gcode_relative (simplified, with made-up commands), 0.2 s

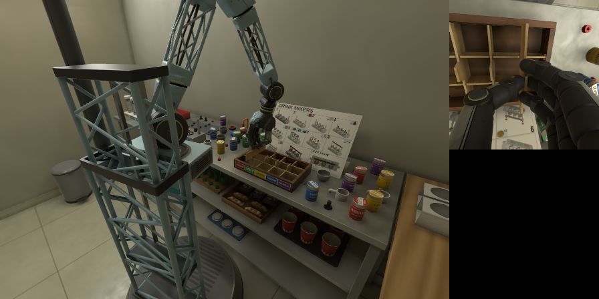R 442 -215 918, 1 19 -98, 24 95 19, 0, tips 0 -10 175, 30 2 176, 0 12 179, -30 2 176. Base. Camera -435 -510 1367, 78 43 -46, 47 -88 -3

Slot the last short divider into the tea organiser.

G91 G1 X0.4 Y0.4 Z-2.6 A-0.4 B0.1 C-0.1 S0.0
